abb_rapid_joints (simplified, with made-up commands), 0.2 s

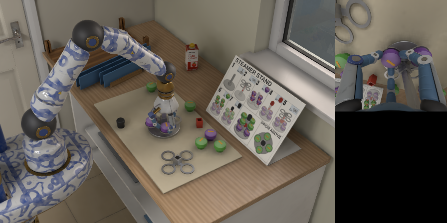R joints 7 30 -3 104 2 45 -92, 513 -76 60, 1 0 -100, 17 99 0, 40, tips 0 -29 146, 24 14 146, -24 13 146. Torso joints 508. Camera -224 -1160 1192, 44 64 -63, 82 -57 0
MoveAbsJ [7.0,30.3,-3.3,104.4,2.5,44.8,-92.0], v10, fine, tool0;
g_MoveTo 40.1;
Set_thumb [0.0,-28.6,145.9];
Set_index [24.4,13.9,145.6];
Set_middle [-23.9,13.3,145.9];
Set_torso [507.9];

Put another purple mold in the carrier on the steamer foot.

MoveAbsJ [7.0,30.4,-3.3,104.4,2.5,44.7,-92.0], v10, fine, tool0;
g_MoveTo 26.5;
Set_thumb [0.0,-27.6,145.4];
Set_index [22.9,13.0,145.2];
Set_middle [-21.9,12.9,145.4];
